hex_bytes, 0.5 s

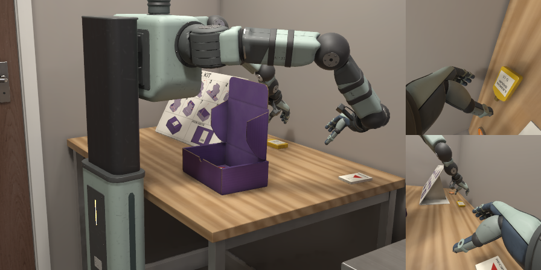R 389 401 1573, -60 72 36, 25 -26 93, 78, tips 12 -6 104, 17 85 105, 3 84 105, -11 85 102. L 280 451 1956, -24 87 43, -86 2 -50, 74, tips 13 4 104, 18 -83 106, 3 -82 105, -11 -83 102. Base. Camera 1307, 0 25 97, 100 -1 0

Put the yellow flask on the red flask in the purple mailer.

6D181C7779FE4FA54506F800800800800800800800800800800800800808807807800800800154800800800800800800800800800800800800800800800
